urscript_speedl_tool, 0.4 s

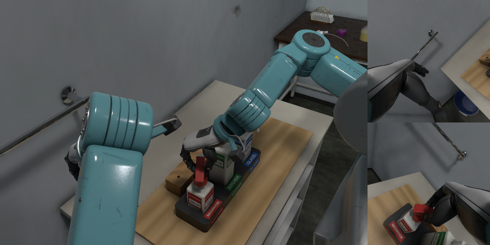R 14 576 542, -1 100 0, -93 -1 37, 16, tips 7 29 124, 16 58 125, 3 63 125. L -153 407 346, 0 100 0, 76 0 -65, 96, tips 15 12 123, 21 -106 124, 4 -106 125. Base. Camera 764, -2 62 79, 100 4 0

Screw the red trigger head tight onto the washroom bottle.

speedl(in_tool([0.001, 0.001, 0.000, 0.00, 0.00, 0.01]), a=5) # right
rq_move(253) # right
set_thumb([0.006, -0.001, -0.002]) # right
set_index([0.000, 0.000, 0.000]) # right
set_middle([-0.001, 0.000, -0.001]) # right
speedl(in_tool([0.000, 0.000, 0.000, 0.00, 0.00, 0.00]), a=5) # left
rq_move(0) # left
set_thumb([0.000, 0.000, 0.000]) # left
set_index([0.000, 0.000, 0.000]) # left
set_middle([0.000, 0.000, 0.000]) # left
set_base([0.000, 0.000, 0.000])
